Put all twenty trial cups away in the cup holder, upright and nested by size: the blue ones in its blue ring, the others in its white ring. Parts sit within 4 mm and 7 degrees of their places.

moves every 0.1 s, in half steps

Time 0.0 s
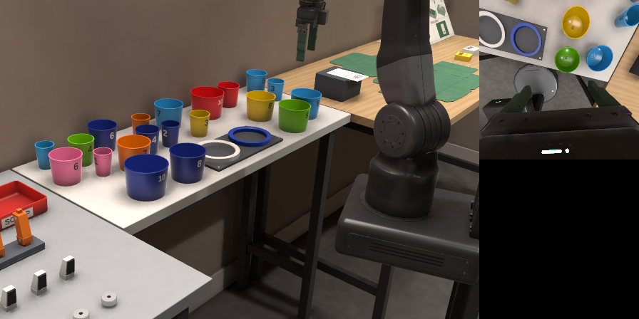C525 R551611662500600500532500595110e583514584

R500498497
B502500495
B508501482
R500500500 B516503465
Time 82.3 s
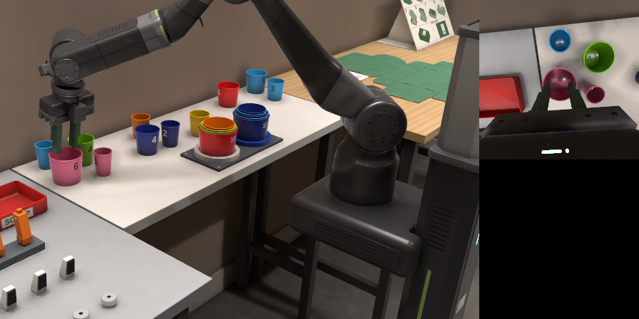C525 R413647572488599509562500579034e501545561

R504496501
hold
hold
hold
R503516500
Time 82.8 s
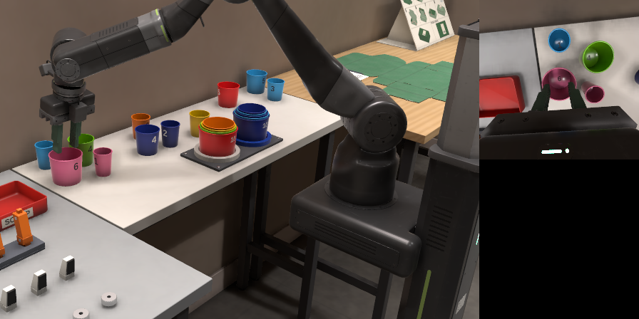C525 R413647572488599509562500579034e501545561

R503534500
R501538501
R501530501
R503516500
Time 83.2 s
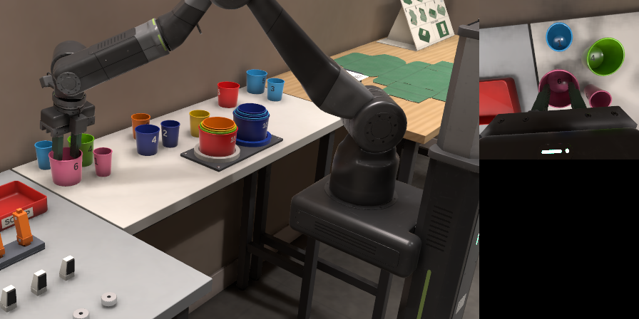C525 R413655572488599509562500579034e499548560

hold
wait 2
R503498500500500500513
hold
hold
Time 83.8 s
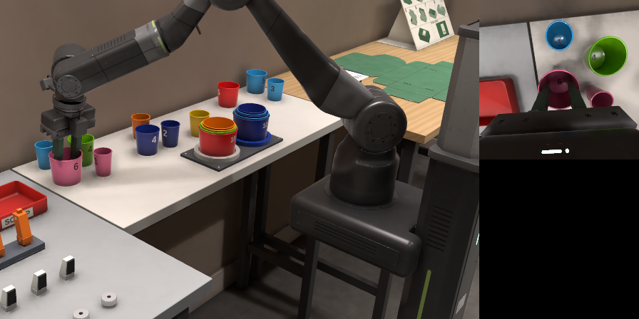C525 R413655572488599510562500579034e499548560

hold
hold
hold
R501486501
R501466501
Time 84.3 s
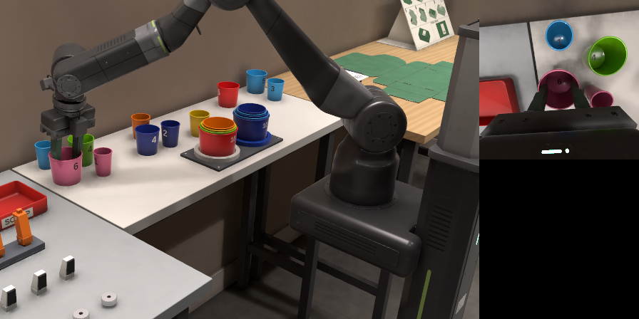C525 R413655572488599509562500579044e499548560

R507440504
R517420508
R536416517
R558428529
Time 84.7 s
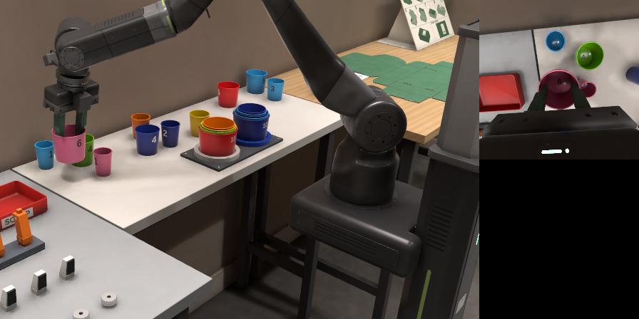C525 R417640573488599509562500579044e506539562

R577444541
R585458546
R591472548
R593484550
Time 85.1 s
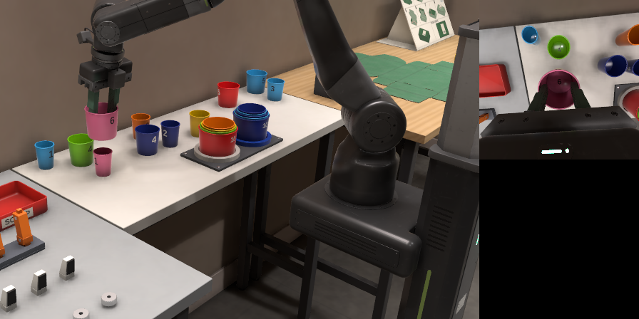C525 R434630583488599509562500579044e522527567

R596490550
R596494550
R596496550
R594498551
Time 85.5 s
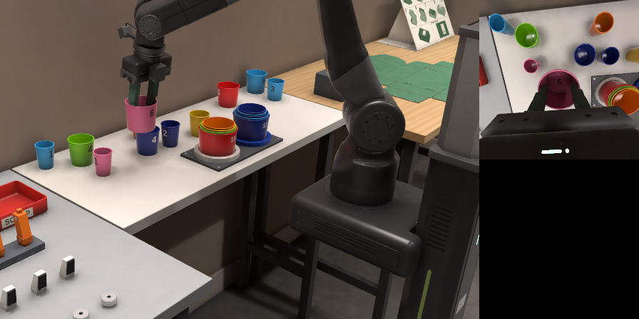C525 R455629594488599509561500579044e537519572

R594498551
R594498548
R594498548
R594498551
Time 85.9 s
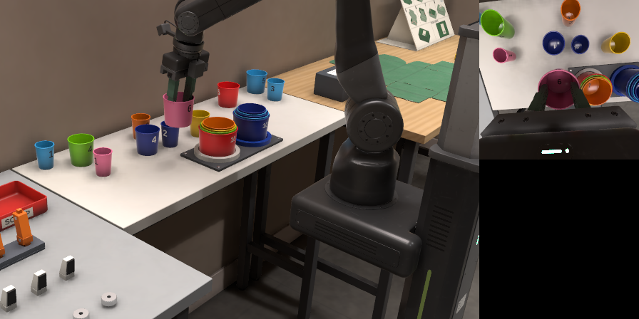C525 R475629604487599509561500579044e551514575

R590500547
R583500543
R568498535
R549498526
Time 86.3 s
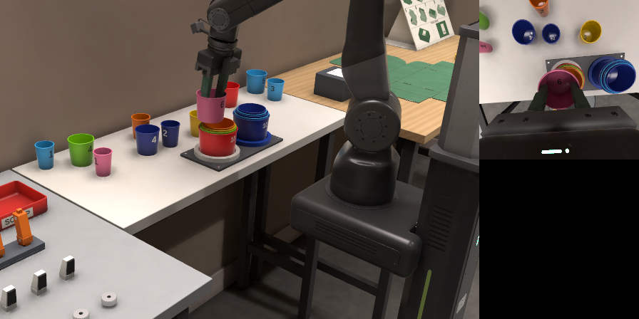C525 R493629614487599509562501579044e563511576

R529500516
hold
hold
R500498500
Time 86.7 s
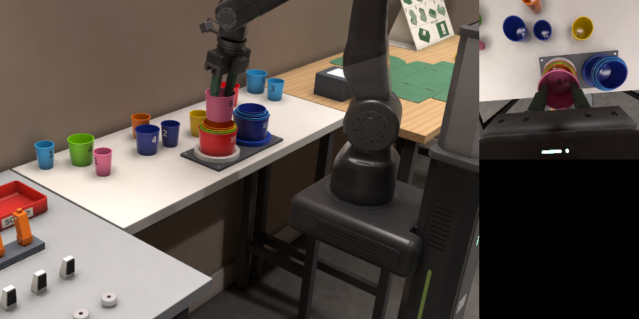C525 R497629616488599509562500579044e565511576

hold
R501506501
R501522501
R500536500
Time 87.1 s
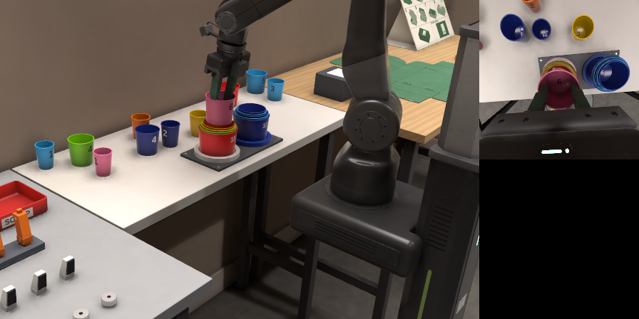C525 R497632616488599509562500579044e563511576

R500544500
R500548500
R501552501
R503550500
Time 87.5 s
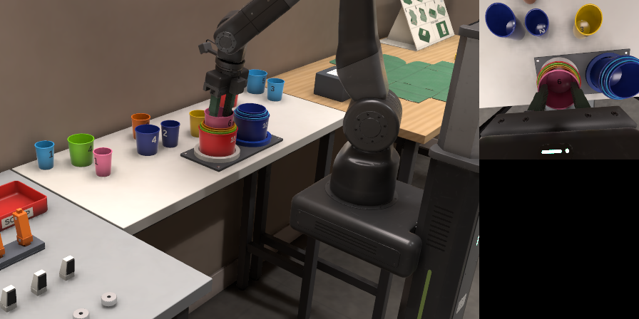C525 R497643616488599509562500579044e554513579

R501540499
R501524499
hold
hold
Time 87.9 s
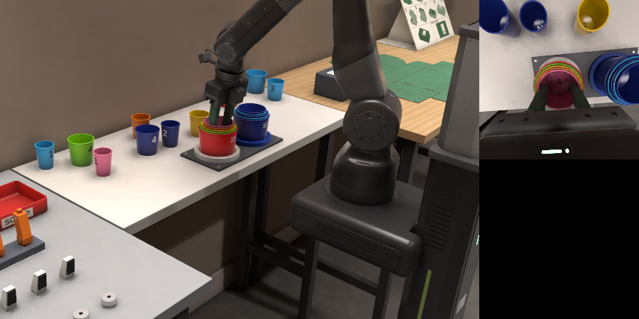C525 R497648616488599509562500579044e549515580

hold
R500500500
R500500500500500500497
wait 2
R501500501500500500497
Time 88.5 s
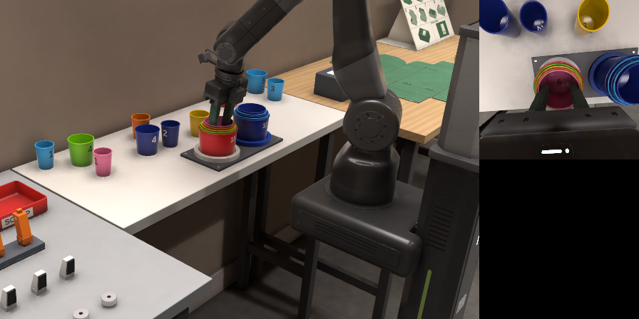C525 R497648616488599509562500579040e549515580

R501500501500500500497
R501498499
R501498499501500501497
hold
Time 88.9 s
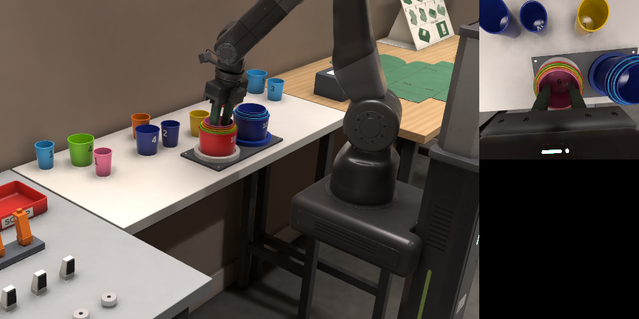C525 R497648616488599510562500579035e549515580

R500500500500500500497
hold
R501500501500500500497
hold
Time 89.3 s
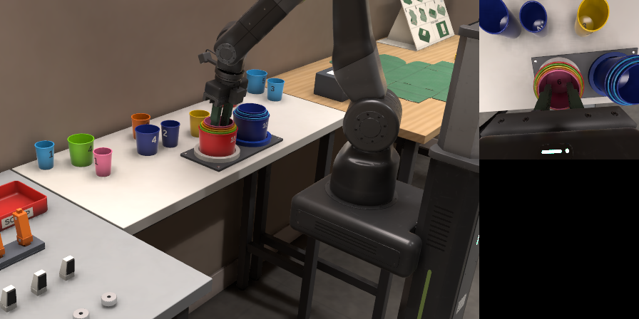C525 R497648616488599510562500579029e549515580

R501486499
R501464499
R502450507
R502448521
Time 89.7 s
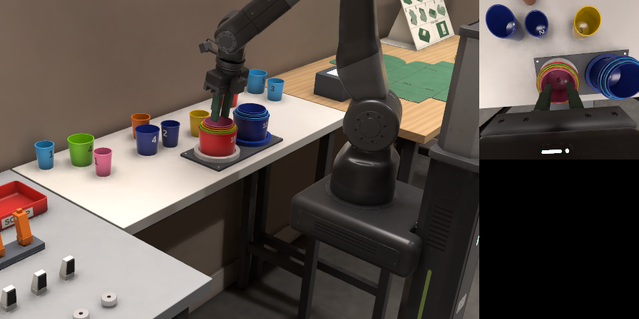C525 R497640617488599510562500579029e555513579

R503460544
R504480569
R504496590
R503500603
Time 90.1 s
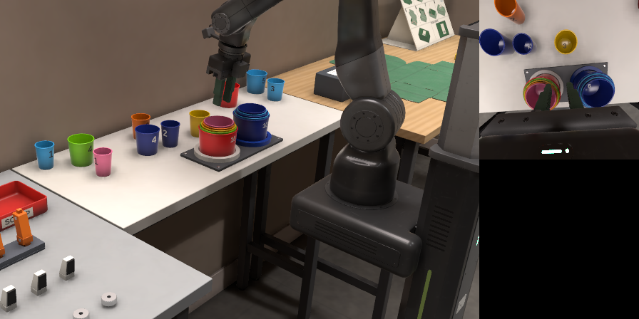C525 R497636633488599509562500579029e555513583

R505502607
R506502606
R504502605
R504502605
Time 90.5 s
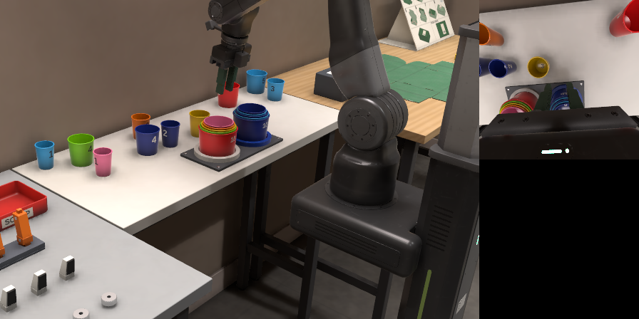C525 R498637657488599509562500579029e549517595

R504504605
R506506606
R506508606
R504508605
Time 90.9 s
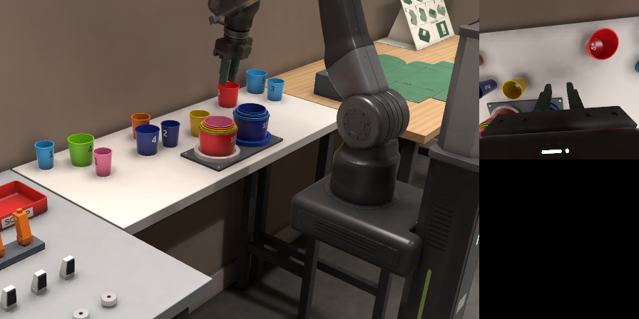C525 R499638680488599509562500579029e544523609

R504510602
R504514602
R506518597
R505522586
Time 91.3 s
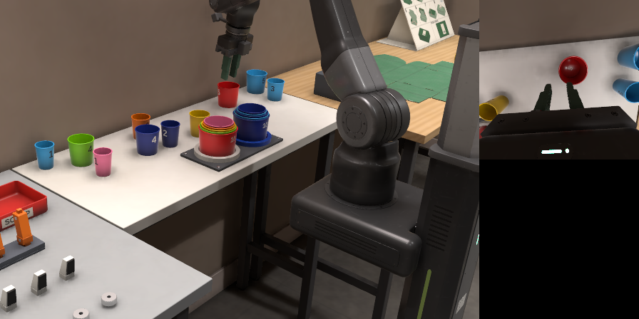C525 R501642702488599509562500579029e540532624

R503526565
R502528540
R502522518
R500510506
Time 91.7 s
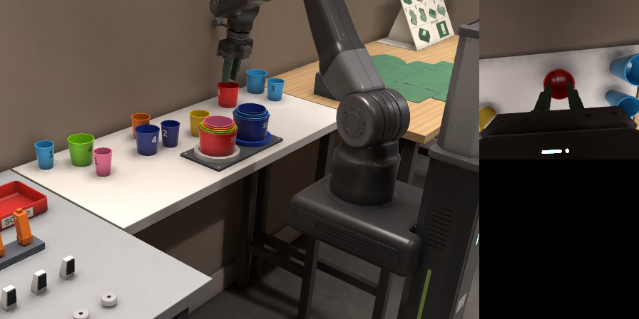C525 R501648710488599509562500579029e538539632

hold
hold
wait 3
R501498496
R500498494
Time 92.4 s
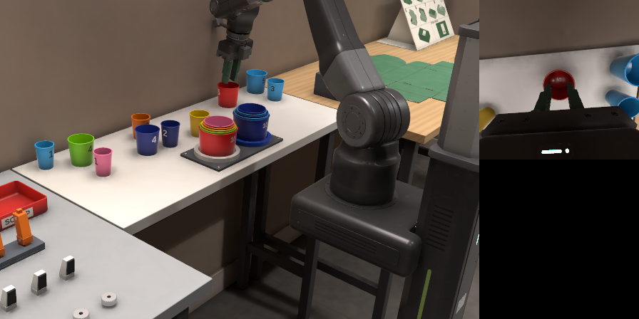C525 R501648710488599510562500579029e538539632

hold
hold
hold
R501514499
R503532500
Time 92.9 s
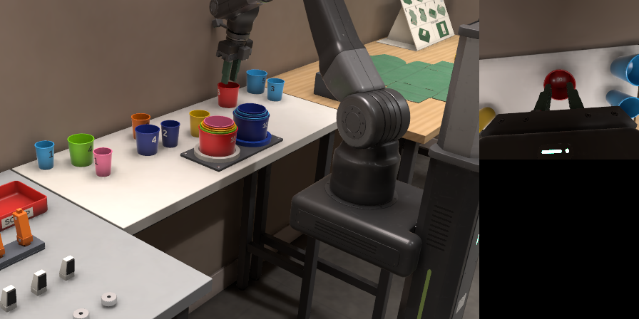C525 R501649710488599510562500579029e538540633

R503538500
R501530499
R500516497
hold
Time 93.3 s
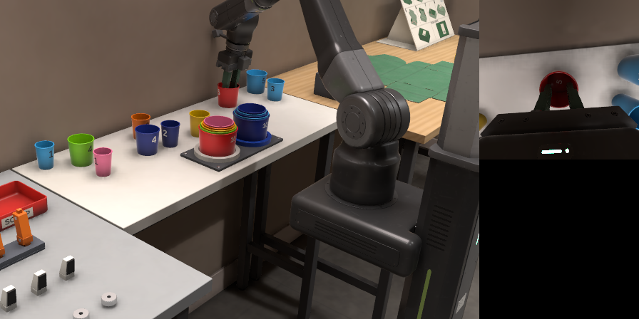C525 R501656710488599509562500579029e536542635

hold
R501498499500500500512
hold
hold
hold
